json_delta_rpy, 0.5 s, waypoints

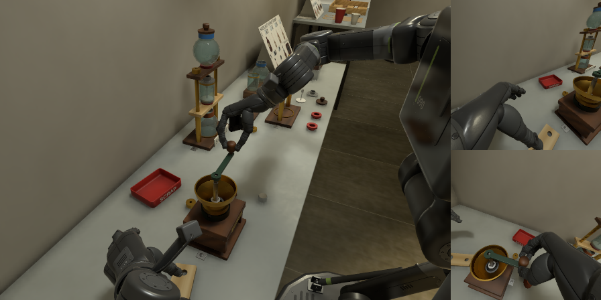R 443 -41 235, 7 38 -92, 98 -19 0, 15, tips 15 31 124, 25 60 125, 6 62 125, -10 43 56, -22 42 51. L 519 253 162, -5 -56 -83, -92 34 -17, 96, tips 15 12 123, 21 -106 124, 4 -106 125, -13 -107 122, -28 -104 102. Base. Camera 311 547 650, 20 -79 -58, -96 -26 2

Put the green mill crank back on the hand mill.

{"right": {"position": {"x": -0.3, "y": -0.1, "z": -3.8}, "grip": 0.00, "thumb": {"thumb_x": 3.1, "thumb_y": 20.6, "thumb_z": -7.0}, "index": {"index_x": -2.9, "index_y": -13.3, "index_z": -5.3}, "middle": {"middle_x": -0.6, "middle_y": -8.8, "middle_z": -3.8}, "ring": {"ring_x": -0.5, "ring_y": -0.5, "ring_z": 0.4}, "little": {"little_x": 0.8, "little_y": -0.8, "little_z": 0.7}}, "left": {"rotation": {"roll": 0.0, "pitch": -0.1, "yaw": 0.0}}, "base": {"forward": 0.0, "left": 0.1, "turn_left": 0.0}}
